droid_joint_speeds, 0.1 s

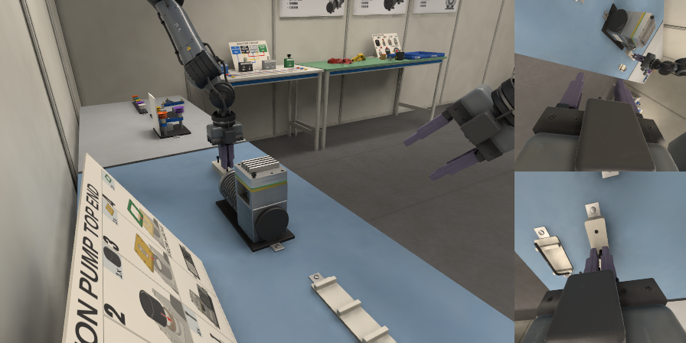R joints 61 52 -123 111 -39 -35 71, 246 -265 52, 0 0 -100, 93 -38 0, 9. L joints 52 85 -92 116 -36 22 115, 300 283 227, 0 -71 -71, 0 -71 71, 58. Torso joints 655. Base. Camera 854 408 434, -67 -61 -42, -66 75 -3

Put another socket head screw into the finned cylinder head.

[0.06, 0.06, 0.03, 0.12, -0.11, -0.02, 0.07, 1.00, 0.00, 0.00, 0.00, 0.00, 0.00, 0.00, 0.00, 0.39, 0.000, 0.000, 0.000, 0.00]
